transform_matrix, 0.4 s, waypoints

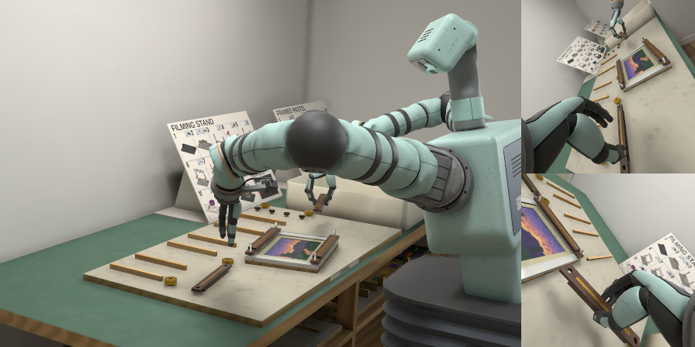R 500 -221 98, 0 1 -100, 93 36 0, 15, tips 13 24 104, 18 52 105, 3 52 105. L 456 290 131, 0 0 -100, -64 76 0, 41, tips 13 -12 104, 18 -66 105, 3 -66 105. Base. Camera -305 1499 560, 49 -85 -20, -86 -50 4
right matrix: -0.362 0.932 0.000 0.500 0.932 0.362 0.005 -0.221 0.005 0.002 -1.000 0.098; gripper: 0.015; thumb: 0.013 0.024 0.104; index: 0.018 0.052 0.105; middle: 0.003 0.052 0.105
left matrix: -0.765 -0.644 -0.003 0.456 -0.644 0.765 -0.003 0.290 0.004 0.000 -1.000 0.131; gripper: 0.041; thumb: 0.013 -0.012 0.104; index: 0.018 -0.066 0.105; middle: 0.003 -0.066 0.105
base: 0.000 0.000 0.000

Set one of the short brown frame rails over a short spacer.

right matrix: -0.751 0.660 -0.005 0.494 0.660 0.751 0.009 -0.181 0.010 0.004 -1.000 0.098; gripper: 0.001; thumb: 0.014 0.035 0.101; index: 0.018 0.045 0.103; middle: 0.003 0.047 0.103
left thumb: 0.013 -0.013 0.104
